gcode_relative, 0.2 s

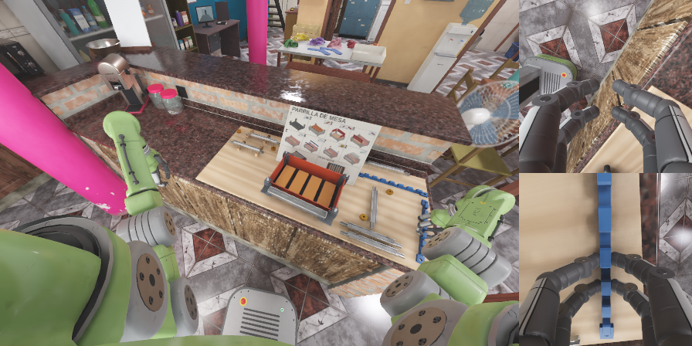R 483 -617 953, 0 0 -100, -40 -92 0, 5, tips 18 -10 146, 18 11 146, -18 11 146, -18 -11 146. L 444 461 1113, 1 0 -100, 97 24 1, 13, tips 19 15 146, 18 -15 146, -18 -15 147, -18 15 146. Base. Camera 109 11 1661, 62 11 -78, 17 -99 0

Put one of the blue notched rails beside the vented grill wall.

T1 G91 G1 X0.0 Y0.4 Z20.3 A0.0 B0.0 C0.0 S0.0
T2 G91 G1 X-0.1 Y-0.3 Z0.1 A0.0 B0.0 C0.0 S13.1
